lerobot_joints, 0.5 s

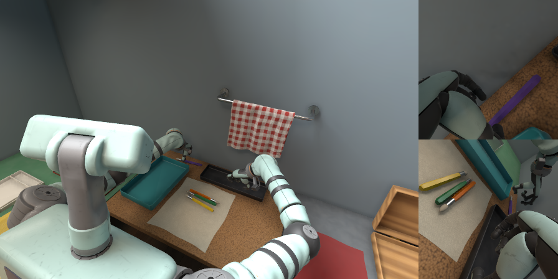R joints 74 48 -51 74 118 -75 -31, 624 -133 878, 14 -1 -99, 14 99 1, 30, tips 13 10 91, 13 69 91, 5 36 62. L joints 69 26 -26 59 51 -86 56, 724 182 850, 0 0 -100, -100 -8 0, 25, tips 13 -14 91, 13 -68 93, 5 -37 62. Torso joints 185. Base. Camera -53 -282 1559, 77 34 -55, 42 -91 4
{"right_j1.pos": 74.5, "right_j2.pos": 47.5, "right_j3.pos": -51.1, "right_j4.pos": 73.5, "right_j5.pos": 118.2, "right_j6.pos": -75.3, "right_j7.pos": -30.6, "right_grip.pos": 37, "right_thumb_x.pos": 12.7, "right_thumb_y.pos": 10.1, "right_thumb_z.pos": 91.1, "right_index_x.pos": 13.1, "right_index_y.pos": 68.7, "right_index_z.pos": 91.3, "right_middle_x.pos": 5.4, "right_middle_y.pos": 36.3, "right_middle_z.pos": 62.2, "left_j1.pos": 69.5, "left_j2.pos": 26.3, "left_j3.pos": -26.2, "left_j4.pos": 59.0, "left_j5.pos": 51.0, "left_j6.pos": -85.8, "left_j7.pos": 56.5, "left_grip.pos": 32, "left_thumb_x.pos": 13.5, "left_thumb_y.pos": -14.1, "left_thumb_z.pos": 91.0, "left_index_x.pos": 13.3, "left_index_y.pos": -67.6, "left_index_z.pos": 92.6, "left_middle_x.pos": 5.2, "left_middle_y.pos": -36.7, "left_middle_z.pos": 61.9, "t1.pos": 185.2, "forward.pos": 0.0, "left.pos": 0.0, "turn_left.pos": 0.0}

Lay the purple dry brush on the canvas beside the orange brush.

{"right_j1.pos": 74.5, "right_j2.pos": 47.5, "right_j3.pos": -51.1, "right_j4.pos": 73.4, "right_j5.pos": 118.2, "right_j6.pos": -75.3, "right_j7.pos": -30.7, "right_grip.pos": 37, "right_thumb_x.pos": 12.5, "right_thumb_y.pos": 9.9, "right_thumb_z.pos": 91.2, "right_index_x.pos": 13.0, "right_index_y.pos": 68.9, "right_index_z.pos": 91.3, "right_middle_x.pos": 5.4, "right_middle_y.pos": 36.4, "right_middle_z.pos": 62.4, "left_j1.pos": 70.6, "left_j2.pos": 25.7, "left_j3.pos": -27.2, "left_j4.pos": 55.2, "left_j5.pos": 47.5, "left_j6.pos": -79.9, "left_j7.pos": 55.0, "left_grip.pos": 24, "left_thumb_x.pos": 13.2, "left_thumb_y.pos": -16.0, "left_thumb_z.pos": 90.8, "left_index_x.pos": 14.0, "left_index_y.pos": -59.1, "left_index_z.pos": 91.4, "left_middle_x.pos": 5.2, "left_middle_y.pos": -36.7, "left_middle_z.pos": 61.5, "t1.pos": 185.2, "forward.pos": 0.0, "left.pos": 0.1, "turn_left.pos": 0.0}
